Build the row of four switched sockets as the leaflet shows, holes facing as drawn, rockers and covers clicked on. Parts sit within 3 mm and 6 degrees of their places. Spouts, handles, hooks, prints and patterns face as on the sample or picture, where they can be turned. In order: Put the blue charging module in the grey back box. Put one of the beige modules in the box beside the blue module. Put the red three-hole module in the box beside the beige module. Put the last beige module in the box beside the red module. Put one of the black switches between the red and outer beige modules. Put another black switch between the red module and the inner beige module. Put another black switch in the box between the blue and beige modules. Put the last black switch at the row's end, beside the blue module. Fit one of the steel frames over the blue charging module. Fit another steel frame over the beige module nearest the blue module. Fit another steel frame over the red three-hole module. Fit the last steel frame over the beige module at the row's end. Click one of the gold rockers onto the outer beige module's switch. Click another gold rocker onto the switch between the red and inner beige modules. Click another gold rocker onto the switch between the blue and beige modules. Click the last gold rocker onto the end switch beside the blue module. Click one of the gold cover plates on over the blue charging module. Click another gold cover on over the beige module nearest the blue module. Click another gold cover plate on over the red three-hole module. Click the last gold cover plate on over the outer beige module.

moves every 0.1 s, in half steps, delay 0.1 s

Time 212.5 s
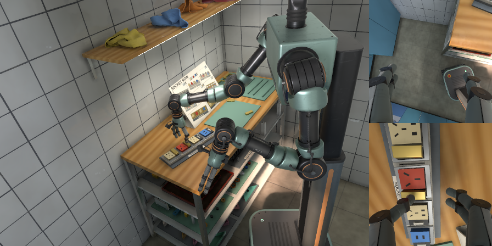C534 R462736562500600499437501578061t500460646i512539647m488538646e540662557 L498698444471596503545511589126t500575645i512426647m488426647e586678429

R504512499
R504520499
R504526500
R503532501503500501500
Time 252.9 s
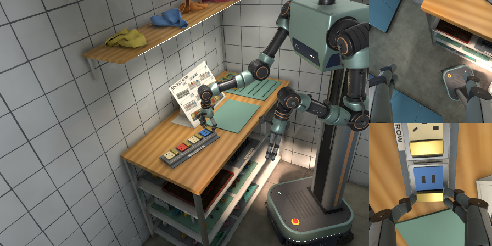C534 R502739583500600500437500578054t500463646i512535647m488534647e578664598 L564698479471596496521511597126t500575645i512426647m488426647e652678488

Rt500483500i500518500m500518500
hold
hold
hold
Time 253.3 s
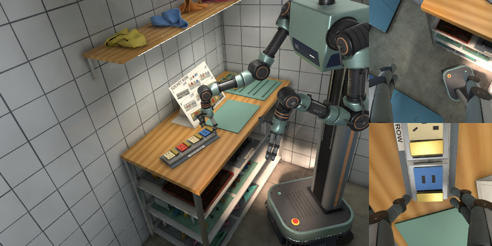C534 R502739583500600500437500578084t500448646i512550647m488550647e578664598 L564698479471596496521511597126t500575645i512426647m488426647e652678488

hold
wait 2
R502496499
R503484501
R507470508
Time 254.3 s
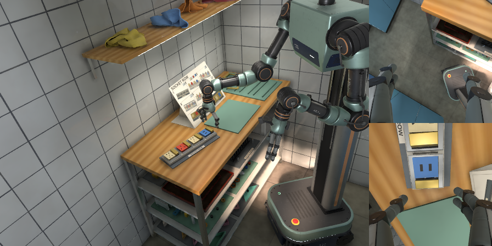C534 R506732589500600500437500577091t500445646i512554647m488553647e585669603 L564698479471596496521511597126t500575645i512426647m488426647e652678488

R561496594500490500500
R559498593500488500500
R558500595499488498500
R558500595499488498500
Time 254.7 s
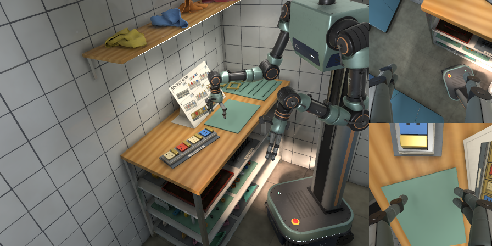C534 R519731609499600500431499572091t500445646i512554647m488553647e598675619 L564698480471596496521511597126t500575645i512426647m488426647e652678488

R559498599500488500500
R556498598500486500500
R553498595500488500500
R553500595500488500500
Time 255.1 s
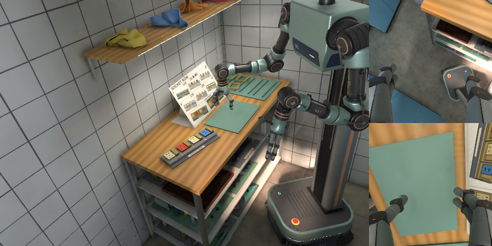C534 R531731630500600500425500566091t500445646i512554647m488553647e610672641 L564698480471596496521511597126t500575645i512426647m488426647e652678488

R553500600500488500500
R551498600500488500500
R548498599500488500500
R547498602500488500500
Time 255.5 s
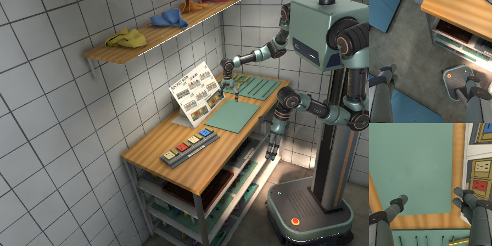C534 R541731651500600500419500559091t500445646i512554647m488553647e619660663 L564698480471596496521511597126t500575645i512426647m488426647e652678488

R545498603500488500500
R542498604500488500500
R539498603500488500500
R535496604500488500500
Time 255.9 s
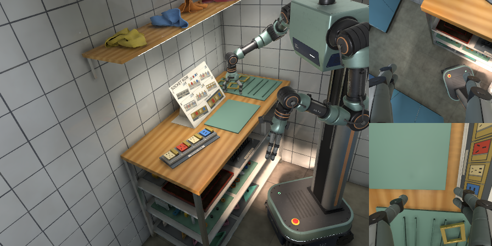C534 R551731673500600500414500551091t500445646i512554647m488553647e623640681 L564698480471596496521511597126t500575645i512426647m488426647e652678488

R532496606500486500500
R527498605500488500500
R521500606500488500500
R513504609502490499500
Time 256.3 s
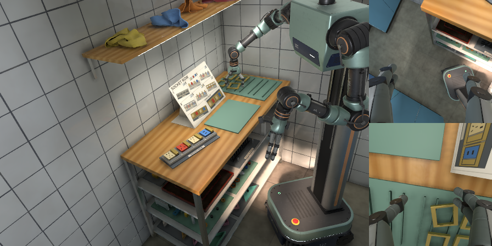C534 R557731695500600500410500543091t500445646i512554647m488553647e621625687 L564698480471596496521511597126t500575645i512426647m488426647e652678488

R504516597502492499500
R502528581
R500532549
R500530522
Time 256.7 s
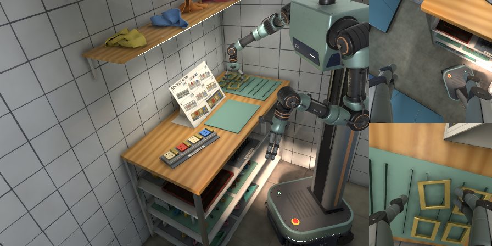C534 R558734717500600500407500538091t500445646i512554647m488554647e618635683 L564698480471595496521511597126t500575645i512426647m488426647e652678488

R500522504503498501500
R501512497
hold
R502500499500500500500
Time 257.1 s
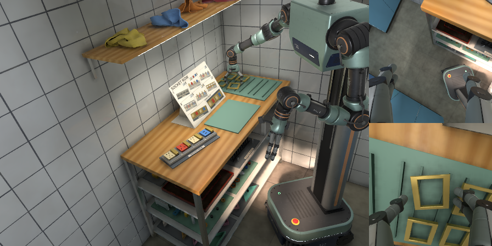C534 R558739720500600500407500537091t500445646i512554647m488553647e614641679 L564698480471596496521511597126t500575645i512426647m488426647e652678488

R502498499
hold
R501498497t500499500i500501500m500501500
R499506498
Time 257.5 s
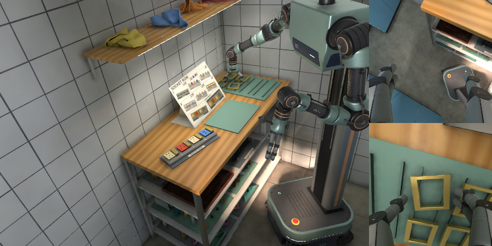C534 R558740720500600500407500537091t500445646i512554647m488553647e614642679 L564698480471596495521511597126t500575645i512426647m488426647e652678488

R499518496
R499522496m500501500
R499520498
R501512497
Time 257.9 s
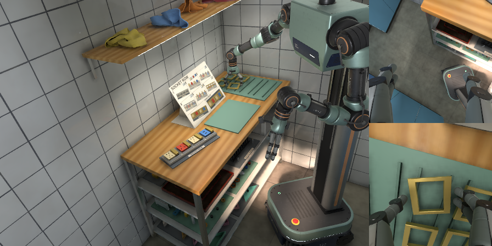C534 R558743719500600500407500537093t500444646i512554647m488554647e611645676 L564698480471596496521511597126t500575645i512426647m488426647e652678488

hold
hold
hold
hold
hold
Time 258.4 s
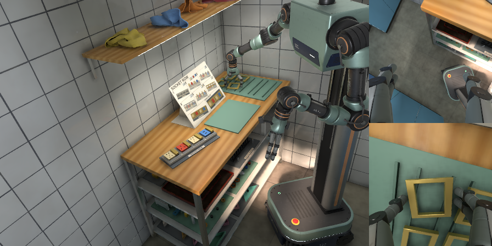C534 R558745719500600500407500537093t500444646i512554647m488555647e610646675 L564698480471596496521511597126t500575645i512426647m488426647e652678488

hold
R501496497
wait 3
Rt500508500i500492500m500492500
Rt500503500i500499500m500499500
Rt500512500i500492500m500492500
Rt500497500m500496500
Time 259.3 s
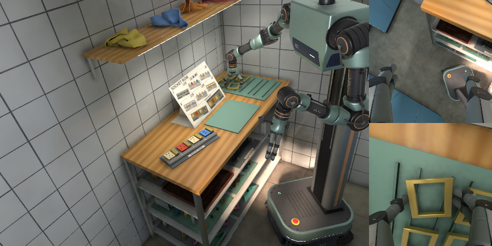C534 R558745719500600500407500537085t500449646i512551647m488551647e610646675 L564698480471596496521511597126t500575645i512426647m488426647e652678488

Ri500496500
Rt500506500i500494500m500494500
Rt500522499i500488500m500488500
Rt500532496i500482499m500480499
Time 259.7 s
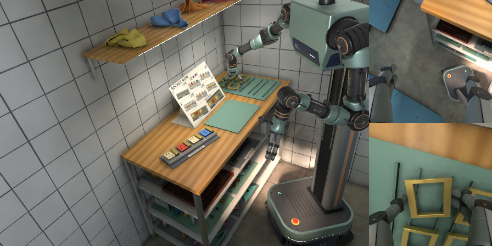C534 R558745719500600500407500537084t500447646i512548647m488548647e610646675 L564698480471596496521511597126t500575645i512426647m488426647e652678488

Rt500529497i500481499m500479499
Rt500530495i500477498m500475497
R501490497
R501478497
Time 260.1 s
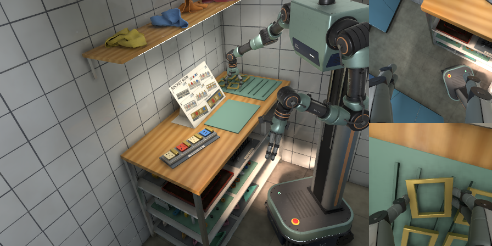C534 R558745719500600500407500537080t500451646i512548647m488548647e610646675 L564698480471596496521511597126t500575645i512426647m488426647e652678488

R501458491501502502500
R501438476500508500500
R501436450500522500500
R497450422500538500500
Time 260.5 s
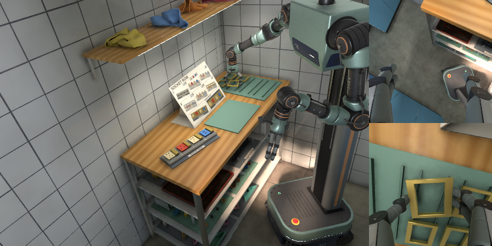C534 R557737717500600500408500539080t500451646i512548647m488548647e616639681 L564698480471596496521511597126t500575645i512426647m488426647e652678488

R493470402498548501500
R487486397498552501500
R484494395497554499500
R481496398499554498500
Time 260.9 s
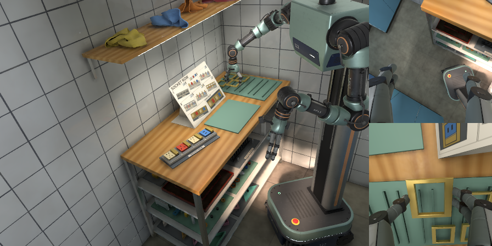C534 R555731699500600501425499566080t500451646i512548647m488548647e620627686 L564698480471596495521511597126t500575645i512426647m488426647e652678488

R477496399500552500500
R474496398499554503500
R471496400498552501500
R467498401500552500500
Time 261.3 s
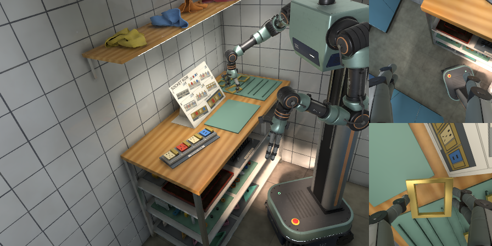C534 R550730677500600500455500589080t500451646i512548647m488548647e622637682 L564698480471596495521511597126t500575645i512426647m488426647e652678488

R465498406500548500500
R465498413500540500500
R471498428500526500500
R480498450500512500500
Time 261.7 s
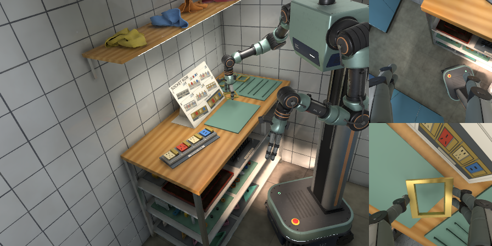C534 R543730658500600500488500599080t500451646i512548647m488548647e620655669 L564698480471596495521511597126t500575645i512426647m488426647e652678488

R491498473
R498498490
hold
hold
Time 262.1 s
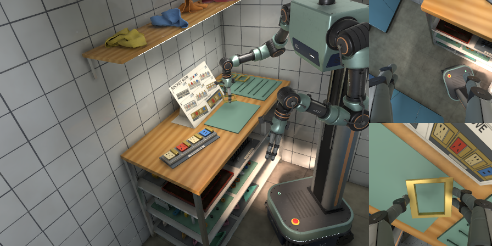C534 R539730651500600500493500600080t500451646i512548647m488548647e617661662 L564698480471596496521511597126t500575645i512426647m488426647e652678488

hold
B503503500
B512511499
B523521498
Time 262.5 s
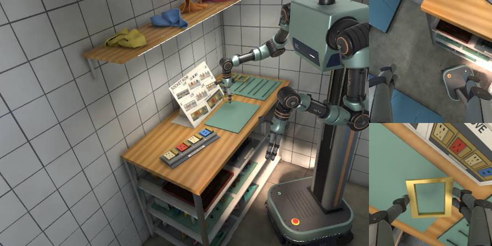C534 R539731651500600500493500600080t500451646i512548647m488548647e617661662 L564698480471595495521511597126t500575645i512426647m488426647e651678488

B528525498
B525523499
B514512500
hold
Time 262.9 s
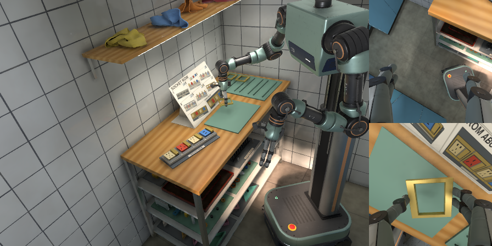C534 R531730640500600500493500600080t500451646i512548647m488548647e609661652 L554699468471596496521511597126t500575645i512426647m488426647e643678476

hold
hold
hold
hold
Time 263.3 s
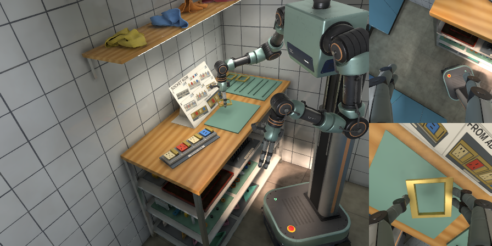C534 R531730641500600500493500600080t500451646i512548647m488548647e609660652 L555697470470595496521511597126t500575645i512426647m488426647e642678477

hold
hold
hold
hold
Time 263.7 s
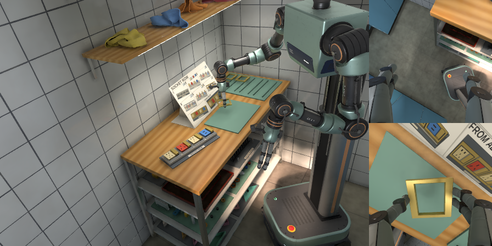C534 R530730639500600500493500600080t500451646i512548647m488548647e608661651 L553699468471596496521511597126t500575645i512426647m488426647e642678476

hold
R495498487
R484498470500496500500
R472498447500490500500
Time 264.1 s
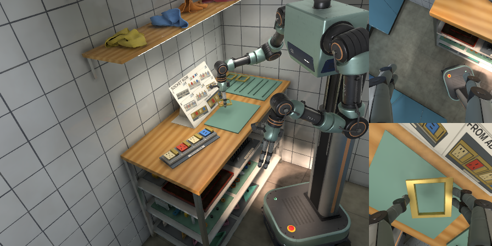C534 R530731639500600500493500600080t500451646i512548647m488548647e608661650 L554698469471595496521511597126t500575645i512426647m488426647e642678476

R465498428500482500500
R457496414500474500500
R455496410501470502500
R455496408501470502500
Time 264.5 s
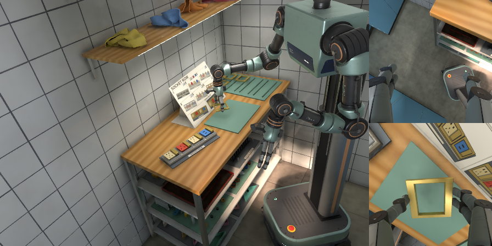C534 R522731625500600499481501598080t500451646i512548647m488548647e601670635 L554698468471596496521511597126t500575645i512426647m488426647e642678476

R454498406500470500500
R452498407500470500500
R451498405501470502500
R453498409501470502500
